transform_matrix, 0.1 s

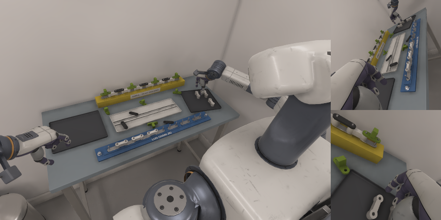R 659 -360 68, 0 0 -100, 96 -29 0, 44, tips 15 6 125, 15 87 126, 7 43 74, -10 40 66, -21 39 59. L 420 410 201, 13 -22 -97, -49 84 -26, 34, tips 15 -13 124, 15 -80 125, 7 -43 74, -10 -40 66, -22 -39 60. Base. Camera -21 321 712, 62 -41 -67, -49 -87 8
right matrix: 0.285 0.958 0.001 0.659 0.958 -0.285 0.004 -0.360 0.004 0.000 -1.000 0.068; gripper: 0.044; thumb: 0.015 0.006 0.125; index: 0.015 0.087 0.126; middle: 0.007 0.043 0.074; ring: -0.010 0.040 0.066; little: -0.021 0.039 0.059
left matrix: -0.864 -0.486 0.129 0.420 -0.503 0.835 -0.222 0.410 0.000 -0.256 -0.967 0.201; gripper: 0.034; thumb: 0.015 -0.013 0.124; index: 0.015 -0.080 0.125; middle: 0.007 -0.043 0.074; ring: -0.010 -0.040 0.066; little: -0.022 -0.039 0.060
base: 0.000 0.000 0.000

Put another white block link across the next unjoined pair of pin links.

right matrix: 0.304 0.953 -0.001 0.661 0.953 -0.304 0.003 -0.366 0.002 -0.002 -1.000 0.055; gripper: 0.045; index: 0.015 0.088 0.125
left thumb: 0.014 -0.012 0.124; index: 0.015 -0.081 0.125
